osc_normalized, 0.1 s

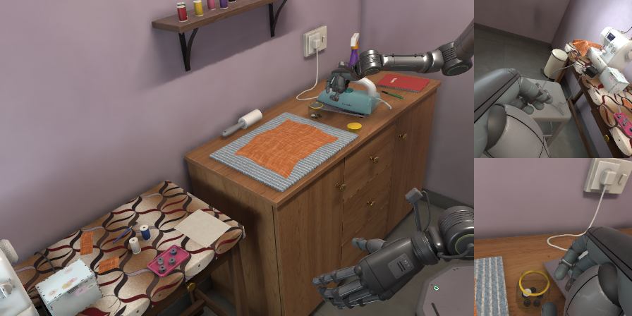R 526 -629 113, 44 -5 -90, 15 -98 12, 20, tips 20 29 128, 20 82 130, 8 52 88, -12 48 78, -26 46 71. L 664 340 167, 54 -62 -57, -70 -71 11, 114, tips 18 13 147, 25 -124 148, 5 -124 149, -15 -125 145, -33 -123 122. Camera 794 963 831, 8 -85 -52, -99 -2 -11

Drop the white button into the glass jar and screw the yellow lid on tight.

[-0.057, 0.058, -0.014, -0.030, 0.079, 0.155, 0.65, 0.000, 0.000, 0.000, 0.000, 0.000, 0.000, 0.000, 0.000, 0.000, 0.000, 0.000, 0.000, 0.000, 0.000, 0.000, 0.000, 0.000, 0.000, 0.000, 0.000, 0.000, -1.00, 0.000, 0.000, 0.000, 0.000, 0.000, 0.000, 0.000, 0.000, 0.000, 0.000, 0.000, 0.000, 0.000, 0.000, 0.000]
